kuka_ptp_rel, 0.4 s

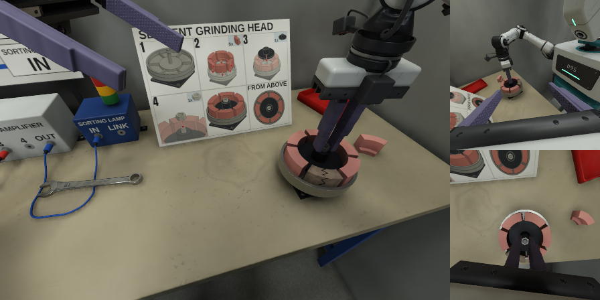R joints -47 132 62 108 -63 87 54, 417 -234 958, 0 0 -100, -4 -100 0, 18. L joints 84 41 -46 86 -41 91 -45, 408 76 1144, -30 -85 -42, -95 32 3, 128. Torso joints 256. Base. Head -3 46. Camera 151 -5 1227, 70 -4 -72, -6 -100 0

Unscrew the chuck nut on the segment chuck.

R: PTP_REL {A1 0.14, A2 -0.08, A3 -0.07, A4 0.23, A5 0.05, A6 -0.03, A7 0.37}
R: GRIP(33.1)
